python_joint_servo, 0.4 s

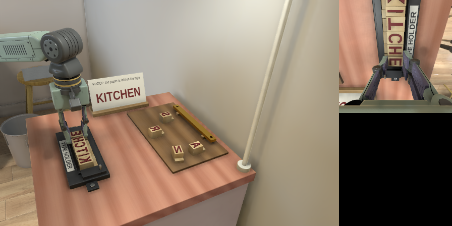R joints -89 105 58 133 57 102 40, 502 89 49, 0 0 -100, -100 1 0, 33. Torso joints 555. Base. Camera 421 -553 495, 43 74 -52, 88 -48 6
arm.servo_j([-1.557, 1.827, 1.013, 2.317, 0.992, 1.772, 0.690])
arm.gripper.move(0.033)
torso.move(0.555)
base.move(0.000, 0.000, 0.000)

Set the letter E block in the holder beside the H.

arm.servo_j([-1.555, 1.824, 1.020, 2.327, 0.997, 1.763, 0.681])
arm.gripper.move(0.027)
